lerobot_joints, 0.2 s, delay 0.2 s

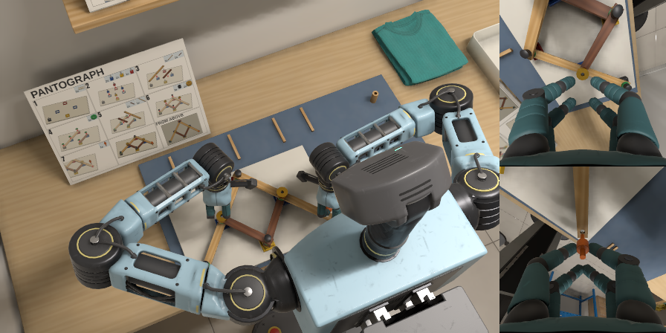R joints 67 31 -93 127 -104 96 -33, 258 -76 940, -17 -13 -98, 64 -77 -1, 13, tips 19 -14 130, 19 14 131, -19 6 130, -19 -5 130. L joints 97 58 -111 128 -96 76 -132, 369 190 979, 0 0 -100, -93 36 0, 20, tips 18 18 131, 19 -18 131, -19 -18 131, -19 18 132. Torso joints 780. Base. Camera -139 309 2242, 41 -16 -90, -39 -92 -1
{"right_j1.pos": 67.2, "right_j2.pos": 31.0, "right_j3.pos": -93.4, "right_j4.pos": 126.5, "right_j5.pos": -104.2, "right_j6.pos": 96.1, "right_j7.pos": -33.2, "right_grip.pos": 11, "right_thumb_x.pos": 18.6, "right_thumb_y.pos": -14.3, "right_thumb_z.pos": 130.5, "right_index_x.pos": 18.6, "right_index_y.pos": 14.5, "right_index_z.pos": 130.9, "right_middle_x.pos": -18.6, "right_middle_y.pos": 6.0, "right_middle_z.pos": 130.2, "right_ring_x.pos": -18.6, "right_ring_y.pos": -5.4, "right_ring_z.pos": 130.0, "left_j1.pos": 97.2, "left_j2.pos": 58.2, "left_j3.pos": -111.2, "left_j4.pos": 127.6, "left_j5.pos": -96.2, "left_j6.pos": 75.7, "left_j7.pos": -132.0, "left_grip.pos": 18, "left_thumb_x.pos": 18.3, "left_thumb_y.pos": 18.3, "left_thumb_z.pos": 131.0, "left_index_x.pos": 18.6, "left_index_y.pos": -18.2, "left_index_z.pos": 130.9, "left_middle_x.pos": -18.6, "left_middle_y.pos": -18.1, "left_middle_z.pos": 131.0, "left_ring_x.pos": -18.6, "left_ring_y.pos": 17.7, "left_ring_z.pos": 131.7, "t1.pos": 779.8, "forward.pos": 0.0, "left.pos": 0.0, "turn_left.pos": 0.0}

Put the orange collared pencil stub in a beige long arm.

{"right_j1.pos": 66.3, "right_j2.pos": 31.0, "right_j3.pos": -94.5, "right_j4.pos": 125.6, "right_j5.pos": -105.8, "right_j6.pos": 95.0, "right_j7.pos": -33.7, "right_grip.pos": 0, "right_thumb_x.pos": 18.5, "right_thumb_y.pos": -7.3, "right_thumb_z.pos": 128.0, "right_index_x.pos": 18.6, "right_index_y.pos": 1.3, "right_index_z.pos": 125.5, "right_middle_x.pos": -18.6, "right_middle_y.pos": -4.8, "right_middle_z.pos": 124.4, "right_ring_x.pos": -18.6, "right_ring_y.pos": 4.5, "right_ring_z.pos": 125.3, "left_j1.pos": 97.2, "left_j2.pos": 58.2, "left_j3.pos": -111.2, "left_j4.pos": 127.6, "left_j5.pos": -96.2, "left_j6.pos": 75.7, "left_j7.pos": -132.0, "left_grip.pos": 18, "left_thumb_x.pos": 18.2, "left_thumb_y.pos": 18.6, "left_thumb_z.pos": 131.2, "left_index_x.pos": 18.6, "left_index_y.pos": -17.8, "left_index_z.pos": 130.8, "left_middle_x.pos": -18.6, "left_middle_y.pos": -18.8, "left_middle_z.pos": 130.8, "left_ring_x.pos": -18.6, "left_ring_y.pos": 17.8, "left_ring_z.pos": 131.6, "t1.pos": 779.8, "forward.pos": 0.1, "left.pos": 0.0, "turn_left.pos": 0.0}
